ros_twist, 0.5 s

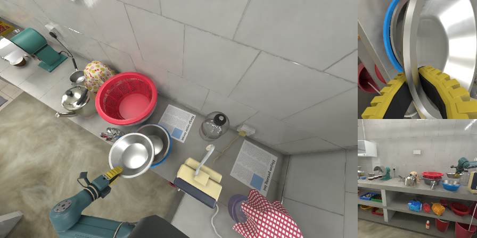R 76 277 267, 67 -4 -74, 74 -5 67, 2. Base. Camera 248 28 939, 31 18 -93, 50 -87 0

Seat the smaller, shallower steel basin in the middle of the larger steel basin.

twist: {linear: {x: 0.136, y: -0.007, z: -0.076}, angular: {x: 0.03, y: 0.32, z: 0.01}}
gripper: {position: 0.000}
cmd_vel: {linear: {x: 0.000, y: 0.000}, angular: {z: 0.000}}
